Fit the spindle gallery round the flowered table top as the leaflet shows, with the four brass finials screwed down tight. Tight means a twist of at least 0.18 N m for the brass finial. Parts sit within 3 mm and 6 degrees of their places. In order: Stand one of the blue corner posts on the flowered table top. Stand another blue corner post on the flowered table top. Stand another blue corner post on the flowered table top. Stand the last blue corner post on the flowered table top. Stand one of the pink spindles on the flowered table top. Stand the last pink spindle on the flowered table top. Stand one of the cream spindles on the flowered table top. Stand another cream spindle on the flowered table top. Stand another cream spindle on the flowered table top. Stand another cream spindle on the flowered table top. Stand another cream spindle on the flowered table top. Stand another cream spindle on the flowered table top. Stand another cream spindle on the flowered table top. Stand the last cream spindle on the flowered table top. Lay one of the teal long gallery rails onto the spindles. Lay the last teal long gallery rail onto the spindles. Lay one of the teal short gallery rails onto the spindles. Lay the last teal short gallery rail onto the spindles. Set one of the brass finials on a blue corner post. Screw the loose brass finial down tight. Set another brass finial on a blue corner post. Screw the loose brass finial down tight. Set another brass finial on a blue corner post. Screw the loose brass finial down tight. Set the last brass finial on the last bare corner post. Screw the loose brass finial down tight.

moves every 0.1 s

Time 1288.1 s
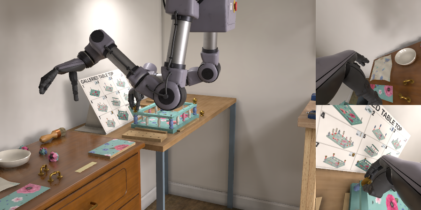C513 R469625762500600499443500582017t513531624i522562625m505563625r488543556l472540551e556570705 L413573599479593471596526513096t515512623i526395624m505394625r484394622l460398603e509570574

R499499501501506500500
R500500500500499500500
hold
hold
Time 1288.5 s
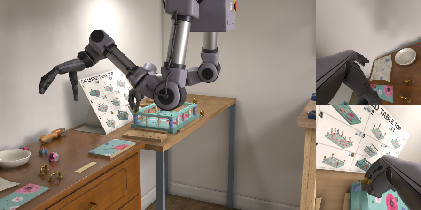C513 R469625762499600499443500582017t515531624i522563625m505562625r488543556l472540551e556570705 L413573599479593471596526513096t515512623i526395624m505394625r484394622l460398603e509570574

R499500500
hold
Rt508530488i499485495m500486494
Rt503509498i500496499m500496499
Rt500499500i500501500m500501500
hold
Ri500501500
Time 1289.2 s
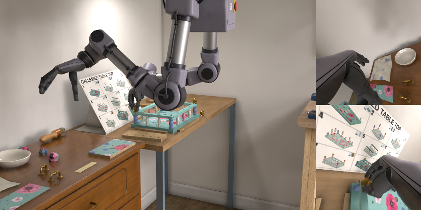C513 R469625762500600499443500582022t514528624i522564625m505564625r488543556l472540551e556570705 L413573599479593471596526513096t515512623i526395624m505394625r484394622l460398603e509570574

Rt501500500i500501500m500501500
Rt501498500i500503500m500503500
Rt502493500i501508500m500508500r500499503l500499503
Rt501492499i501508500m500508500r500499505l500499504
Rt500496500i500505500m500504500r500499505l500499504
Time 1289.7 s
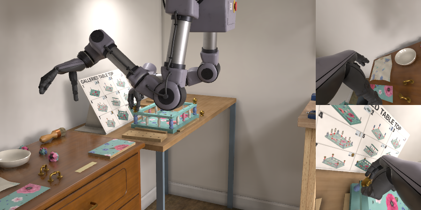C513 R469625762500600499444500583034t515522624i523571625m505571625r488542558l472539553e556570705 L413573599479593471596526513096t515512623i526395624m505394625r484394622l460398603e509570574

Ri500501500r500499506l500499505
R500497500t500501500i500499500r500499505
R500488500t500501500r500499504l500499504
R500477500500502500500
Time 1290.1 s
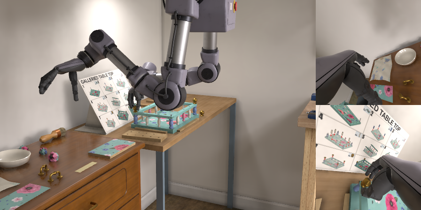C513 R469623762499600499444500583036t515522624i523572625m505572625r489540565l473538558e556570706 L413573599479593471596526513096t515512623i526395624m505394625r484394622l460398603e509570574

R500465500500504500500
R502455501500505500500
R507453507500505500500
R515461515500506499500
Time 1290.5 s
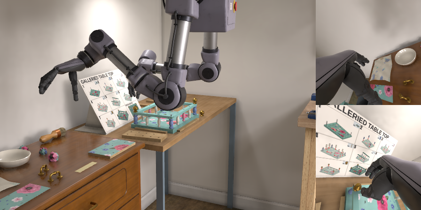C513 R470607763499600500449500586035t515522624i523572625m505572625r489540566l473538559e557569709 L413573599479593471596526513096t515512623i526395624m505394625r484394622l460398603e509570574

R526480526500506499500
R534498534500506499500
R539508538500506499500
R538509538500506500500
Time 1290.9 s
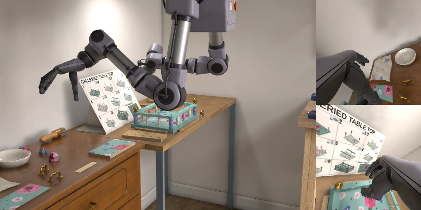C513 R480603773500600500455500590035t515522624i523572625m505572625r489540566l473538559e570562724 L413573599479594472596526513096t515512623i526395624m505394625r484394622l460398603e508570574

R539509537500505500500
R540509536500505500500
R541508534500505500500
R542508533500506500500
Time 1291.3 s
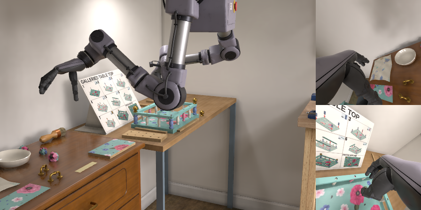C513 R496606788500600500462500593035t515522624i523572625m505572625r489540566l473538559e585547740 L413573599479594472596526513096t515512623i526395624m505394625r484394622l460398603e508570574

R545509531500506500500
R545509528500506500500
R547509526500506500500
R549509524500506500500
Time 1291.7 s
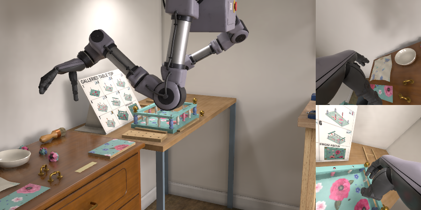C513 R517610801500600500471500596035t515522624i523572625m505572625r489540566l473538559e595527752 L413573599479594472596526513096t515512623i526395624m505394625r484394622l460398603e508570574

R549509521500506500500
R550509519500506500500
R549508518500506500500
R550508517500506500500
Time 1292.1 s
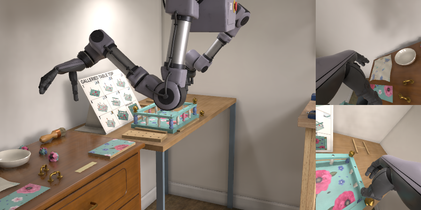C513 R535614808500600500478500598035t515522624i523572625m505572625r489540566l473538559e596509760 L413573599479594472596526513096t515512623i526395624m505394625r484394622l460398603e509570574

R550508517500506500500
R549511517500506500500
R539520514500506500500
R527532508500506500500
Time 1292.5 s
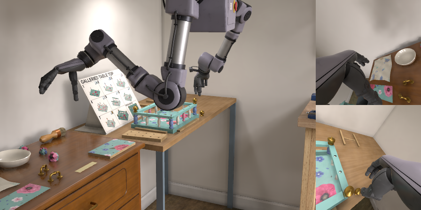C513 R557619816500600500488500599035t515522624i523572625m505572625r489540566l473538559e600509757 L413573599479594472596526513096t515512623i526395624m505394625r484394622l460398603e509570574

R513540502500505500500
R504541500501505499500
R499535499501504499500
R497526498500503500500
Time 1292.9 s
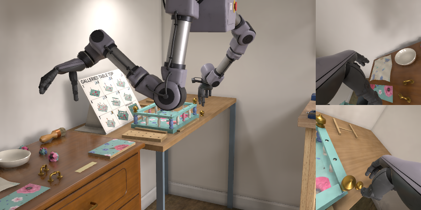C513 R560635817500600500494500600035t515522624i523572625m505572625r489540566l473538559e600533743 L413573599479593471596526513096t515512623i526395624m505394625r484394622l460398603e509570574

R498513499
hold
hold
hold
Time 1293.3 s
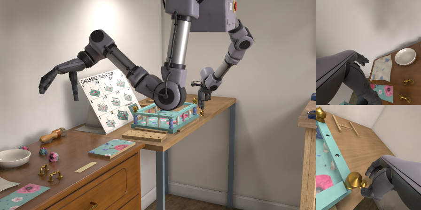C513 R560638816500600500495500600035t515522624i523572625m505572625r489540566l473538559e598537741 L413573599479593471596526513096t515512623i526395624m505394625r484394622l460398603e509570574

R500502501
R500504503
R501508504
R501511504
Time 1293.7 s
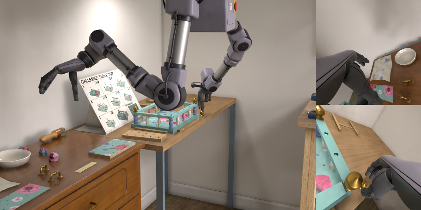C513 R560640818500600500495500600035t515522624i523572625m505572625r489540566l473538559e596539740 L413573599479593471596526513096t515512623i526395624m505394625r484394622l460398603e509570574

R501514502
R500514500
R499511500
R500508500
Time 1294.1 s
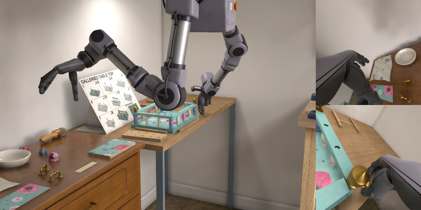C513 R560645818500600500495500600035t515522624i523572625m505572625r489540566l473538559e591545738 L413573599479593471596526513096t515512623i526395624m505394625r484394622l460398603e509570574

R500504500
hold
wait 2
Rt500503500i500497500m500497500
R500500500500499499500t500505500i500496500m500495500
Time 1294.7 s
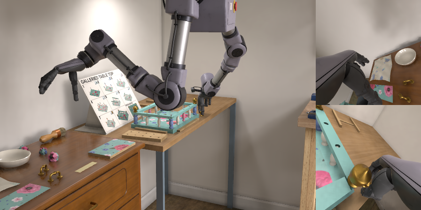C513 R560646818500600500495500600034t515522624i523571625m505571625r489540566l473538559e590546737 L413573599479593471596526513096t515512623i526395624m505394625r484394622l460398603e509570574

Ri500496500
R500500500500500500500t500504500i500496500m500495500
Rt500504500i500496500m500495500
Rt500504500i500496500m500495500
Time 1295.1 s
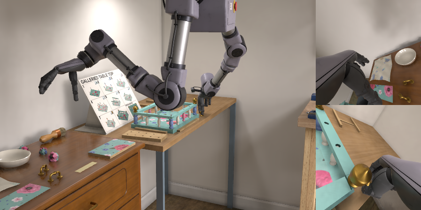C513 R560646818500600500495500600023t515528624i522566625m505565625r489540566l473538559e590546737 L413573599479593471596526513096t515512623i526395624m505394625r484394622l460398603e509570574

Rt500499500i500496500m500501500
Ri500498500m500501500
Rt500506499m500497499
Rt501512497i500496499m500494498r500500497l500500497
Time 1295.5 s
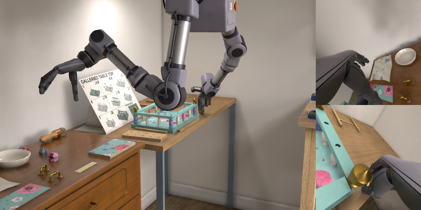C513 R560646818500600500495500600022t515527624i522564625m505565625r489540566l473538559e590546737 L413573599479593471596526513096t515512623i526395624m505394625r484394622l460398603e509570574

Rt501509498i500497499
Rt501509498i500496499r500500497
Rm500495498r500500497l500500498
Rt501510497i500495498l500500498
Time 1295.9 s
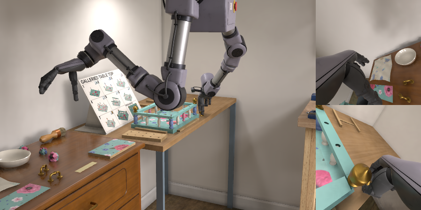C513 R560646818500600500495500600020t515529624i522563625m505564625r489540562l473538556e590546737 L413573599479593471596526513096t515512623i526395624m505394625r484394622l460398603e509570574

Rr500500497l500500498
Rm500494498r500501497l500500498
R500499500t501511497l500501498
R501492498501498500500r500501498l500501498
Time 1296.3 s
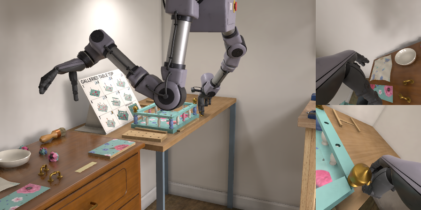C513 R560646818500600500495500600019t515529624i522563625m505563625r488541558l473538554e590546737 L413573599479593471596526513096t515512623i526395624m505394625r484394622l460398603e509570574

R504485494501495500500r500501498l500501498
R513486480500492500500
R518490465500489500500t501512497i500495499m500493498r500501499l500501499
R513493453499487500500t501513496i500494498r500501499l500501499
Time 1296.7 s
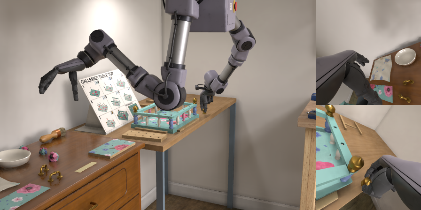C513 R564641810501600501485499599019t515529624i522563625m505563625r488542556l472539552e602537737 L413573599479593472596526513096t515512623i526395624m505394625r484394622l460398603e509570574

R500491450499485501500m500493497
R485487450499486501500
R477485451499488500500
R470484454499491500500
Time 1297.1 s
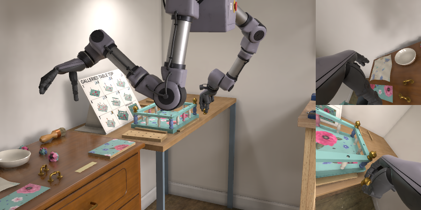C513 R562637793500600501469499595019t515529624i522563624m505563625r488543556l472540551e612527736 L413573599479593471596526513096t515512623i526395624m505394625r484394622l460398603e509570574

R468484457499492501500
R465484456499492501500
R465484458500491500500
R465484459500490500500
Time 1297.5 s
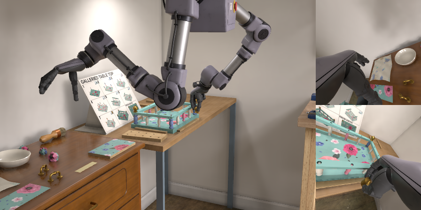C513 R547629773500600501456500590019t515529624i522563624m505563625r488543556l472540551e615527731 L413573599479593471596526513096t515512623i526395624m505394625r484394622l460398603e509570574

R465483459500490500500
R465484459499490500500
R465484459499490500500
R464483459499490500500
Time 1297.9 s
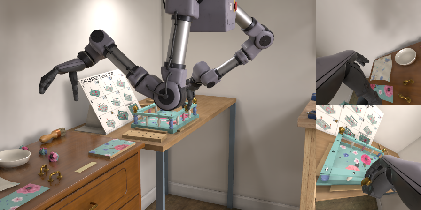C513 R533623756500600500444500583019t515529624i522563624m505563625r488543556l472540551e616535718 L413573599479593471596526513096t515512623i526395624m505394625r484394622l460398603e509570574

R464483458500490500500
R464483458500491500500
R465484459500491500500
R465484461499489500500
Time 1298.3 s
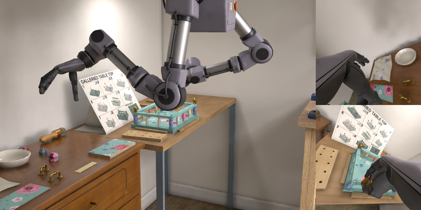C513 R520616741500600501435500576019t515529624i522563624m505563625r488543556l472540551e609549695 L413573599479593471596526513096t515512623i526395624m505394625r484394622l460398603e509570574

R468485465499487500500
R478489477500484501500
R491495491500483500500
R500499501500482500500
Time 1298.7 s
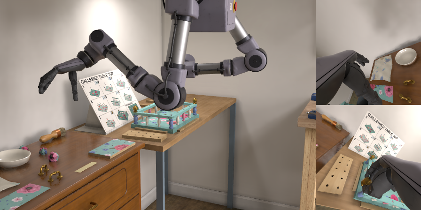C513 R508611729500600501420500560019t515529624i522563624m505563625r488543556l472540551e603555683 L413573599479593471596526513096t515512623i526395624m505394625r484394622l460398603e509570574

R500500502499481500500
R501500501499480500500
R501500502500480500500
R501500502500480500500
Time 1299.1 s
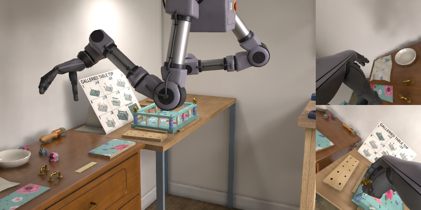C513 R509611730500600500407500536019t515529624i522563624m505563625r488543556l472540551e608550697 L413573599479593471596526513096t515512623i526395624m505394625r484394622l460398603e509570574

R501500502500480500500
R501500503499480500500
R502501503499480500500
R502501504500481500500
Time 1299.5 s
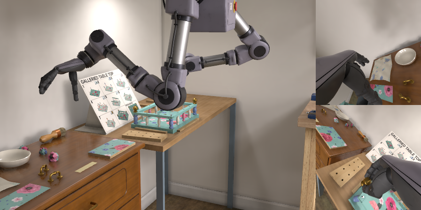C513 R509612731500600500400500508019t515529624i522563624m505563625r488543556l472540551e610544714 L413573599479593471596526513096t515512623i526395624m505394625r484394622l460398603e509570574

R503501504500481500500
R503501505500481500500
R504501507499480500500
R504502507499480500500
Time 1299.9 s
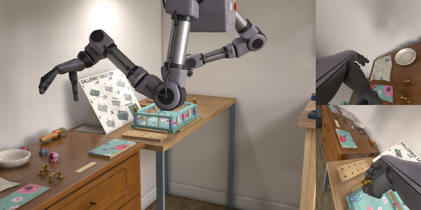C513 R510612732500600501402500480019t515529624i522563624m505563625r488543556l472540551e609535731 L413573599479593471596526513096t515512623i526395624m505394625r484394622l460398603e509570574

R505502508500480500500
R505502507500481500500
R505503508500480500500
R504503508499480500500
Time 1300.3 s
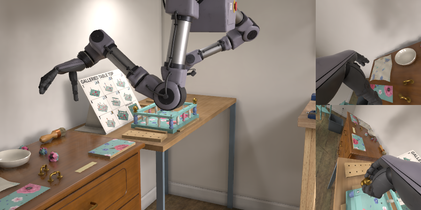C513 R512613735500600501410500457019t515529624i522563624m505563625r488543556l472540551e604526745 L413573599479593471596526513096t515512623i526395624m505394625r484394622l460398603e509570574

R503503507499480500500
R504503506500480500500
R503504505500480500500
R503504504500480500500
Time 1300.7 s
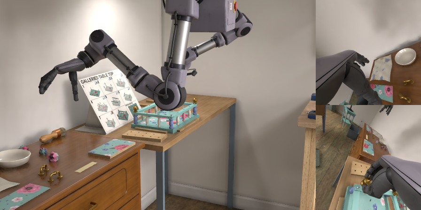C513 R514615738499600501428500431019t515529624i522563624m505563625r488543556l472540551e598522753 L413573599479593471596526513096t515512623i526395624m505394625r484394622l460398603e509570574

R501504503499481499500
R501504501500482499500
R500504501500484500500
R501503500500488500500
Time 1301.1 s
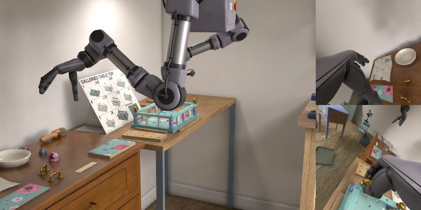C513 R514617739499600500448500415019t515529624i522563624m505563625r488543556l472540551e594528752 L413573599479593471596526513096t515512623i526395624m505394625r484394622l460398603e509570574

R501502501500492500500
hold
hold
Rt502513497i500495499m500492497
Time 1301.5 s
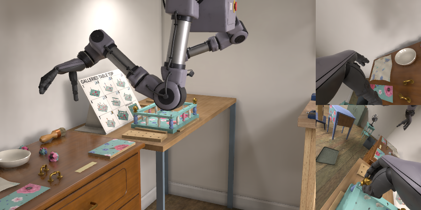C513 R515617739499600500454500411019t515529624i522563624m505563625r488543556l472540551e593530751 L413573599479593471596526513096t515512623i526395624m505394625r484394622l460398603e509570574

hold
hold
R500502500
R500505500
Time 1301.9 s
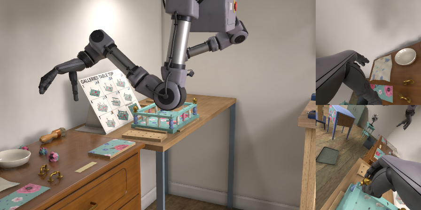C513 R515617739499600500454500411019t515529624i522563625m505563625r488543556l472540551e593531750 L413573599479593471596526513096t515512623i526395624m505394625r484394622l460398603e509570574

R500506499
R500505499
R500505500500500501500
R500505500
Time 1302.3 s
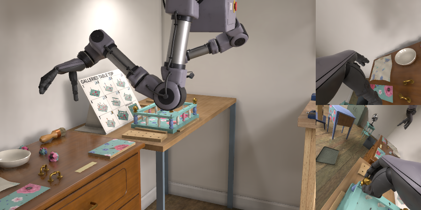C513 R515620739499600500454500411019t515529624i522563625m505563625r488543556l472540551e593534748 L413573599479593471596526513096t515512623i526395624m505394625r484394622l460398603e509570574

R500506499
R500506499
R500506500
R500505500
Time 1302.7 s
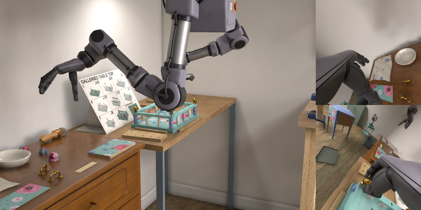C513 R515622738499600500454499411019t515530624i522563625m505563625r488543556l472540551e593537745 L413573599479593471596526513096t515512623i526395624m505394625r484394622l460398603e509570574

R500505500
R500504500
hold
hold
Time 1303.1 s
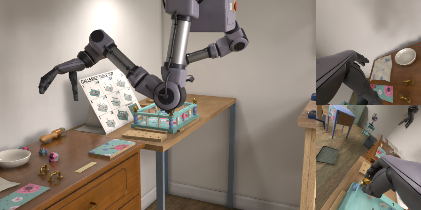C513 R515624738499600500454499411019t515530624i522563625m505563625r488543556l472540551e593538744 L413573599479593471596526513096t515512623i526395624m505394625r484394622l460398603e509570574

R500500500500508500500
R500500500500518500500
R500501500500533500500
R500501499500545500500
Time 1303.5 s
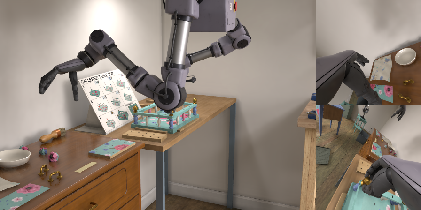C513 R515624738499600500434500425019t515530624i522563625m505563625r488543556l472540551e597535744 L413573599479593472596526513096t515512623i526395624m505394625r484394622l460398603e509570574

R500501499501550501500
R500501499501552501500
R499500499500551501500
R499501499500551501500
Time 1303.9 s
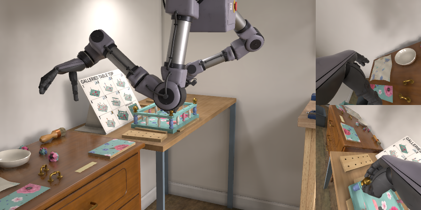C513 R514624738500600501401500487019t515530624i522564625m505563625r488543556l472540551e609539727 L413573599479593472596526513096t515512623i526395624m505394625r484394622l460398603e509570574

R499501499501553500500
R499501499501553500500
R498501499501555500500
R498501500501555500500
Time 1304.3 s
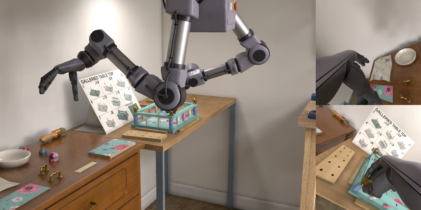C513 R514624738500600500413500548019t515530624i522563625m505563625r488543556l472540551e607551698 L413573599479593471596526513096t515512623i526395624m505394625r484394622l460398603e509570574

R498501500501556499500
R498501501501554499500
R498501501501555499500
R499500501501554499500
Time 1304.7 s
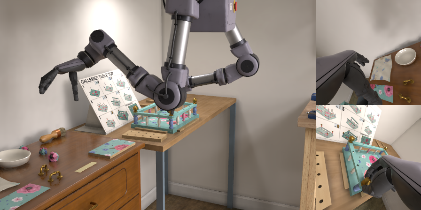C513 R514624738501600500480500598019t514529624i522563625m505563625r488543556l472540551e591561680 L413573599479593471596526513096t515512623i526395624m505394625r484394622l460398603e509570574

R499500501501554499500
R499501501500555499500
R499501501500556499500
R499500501500554499500
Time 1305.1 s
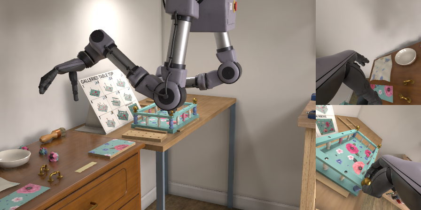C513 R514624739501600500553500585019t514529624i522563625m505563625r488543556l472540551e572568680 L413573599479593471596526513096t515512623i526395624m505394625r484394622l460398603e509570574

R499500501500544499500
R499500501500530499500
R499500501500516499500
hold
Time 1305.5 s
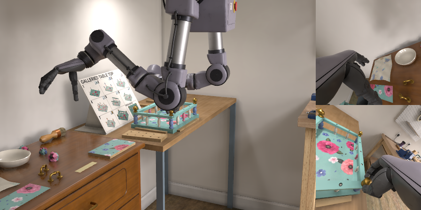C513 R514624739501600500584499554019t514529624i522563625m505563625r488543556l472540551e563571687 L413573599479593471596526513096t515512623i526395624m505394625r484394622l460398603e509570574

hold
hold
Rt503512497i500496499m500493497
R499500500499499500500t501505499i500498500m500497499
R499500500499498500500t500499500i500501500m500501500
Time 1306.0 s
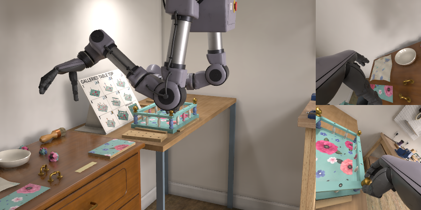C513 R514624739501600499586499552020t514529624i522563625m505564625r488543556l472540551e562571687 L413573599479593471596526513096t515512623i526395624m505394625r484394622l460398603e509570574

hold
R499501500500497500500t500499500i500501500
R499501500500494500500t500499500i500501500m500501500
R500500500500485500500t500498500i500502500m500502500
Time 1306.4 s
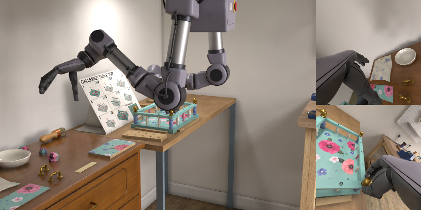C513 R514624739501600499582499557023t513527624i522565625m505566625r488543556l472540551e563570686 L413573599479593471596526513096t515512623i526395624m505394625r484394622l460398603e509570574

R500500499500475500500t500497500i500502500m500502500
R500500499500462500500t500498500
R500501499500453500500t501499500i500501500m500501500r500498504l500499503
R501500499500447500500i500501500m500501500r500499505l501498505
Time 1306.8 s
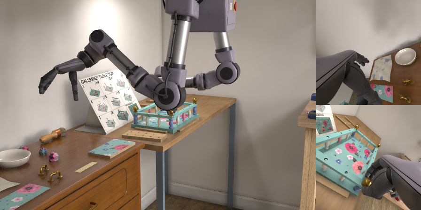C513 R514624739502600499540500592027t514525624i522567625m505568625r488542558l472539553e573568680 L413573599479593471596526513096t515512623i526395624m505394625r484394622l460398603e509570574

R501500499500447501500t501500500i500501500r500499506l501498506
R501499499500446501500i500501500r500499506l500499505
R501500499500446501500i500501500
R501500499500447502500r500499503l500500502
